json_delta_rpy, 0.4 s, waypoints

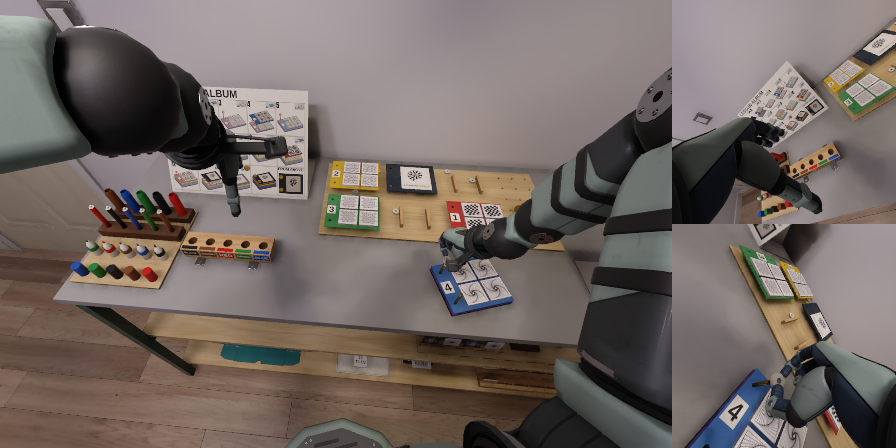R 437 -347 872, -10 -2 -99, 99 0 -10, 6, tips 14 25 90, 16 50 91, 5 36 55, -9 32 49. L 475 59 1153, 0 0 -100, -100 0 0, 81, tips 13 10 103, 18 -89 104, 3 -89 105, -11 -90 102. Base. Camera 128 -18 1457, 62 -13 -77, -21 -98 0

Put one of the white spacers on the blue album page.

{"right": {"position": {"x": 0.0, "y": 0.0, "z": -10.0}, "rotation": {"roll": 0.0, "pitch": 0.6, "yaw": -0.2}, "grip": 0.02, "thumb": {"thumb_x": 0.9, "thumb_y": 1.6, "thumb_z": -0.9}, "index": {"index_x": 0.5, "index_y": -3.1, "index_z": -1.4}, "middle": {"middle_x": 0.0, "middle_y": 0.0, "middle_z": -0.1}, "ring": {"ring_x": 0.0, "ring_y": 0.3, "ring_z": -0.7}}, "left": {"position": {"x": 0.4, "y": 0.5, "z": -0.3}, "rotation": {"roll": -0.1, "pitch": 0.0, "yaw": 0.0}}, "base": {"forward": 0.2, "left": -0.4, "turn_left": 0.0}}
